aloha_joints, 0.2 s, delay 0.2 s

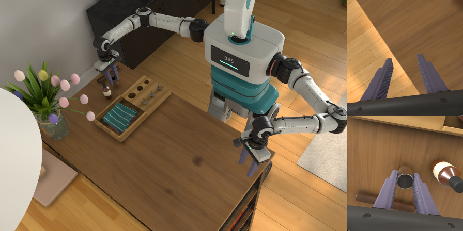R joints 82 81 -74 86 -92 99 95, 415 -539 988, 0 0 -100, 100 0 0, 30. L joints 102 62 -85 102 96 -95 15, 480 312 1062, 15 -8 -99, -43 -90 0, 51. Torso joints 381. Base. Camera 1119 608 2344, -42 -44 -80, -63 77 -9
[1.780, 1.088, -1.482, 1.775, 1.682, -1.650, 0.264, 0.40, 1.438, 1.409, -1.286, 1.500, -1.604, 1.726, 1.653, 0.23, 0.381, 0.000, 0.000, 0.000]

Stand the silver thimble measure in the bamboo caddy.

[1.780, 1.088, -1.482, 1.776, 1.683, -1.650, 0.264, 0.40, 1.521, 1.394, -1.209, 1.572, -1.580, 1.884, 1.708, 0.00, 0.381, 0.000, 0.000, 0.000]
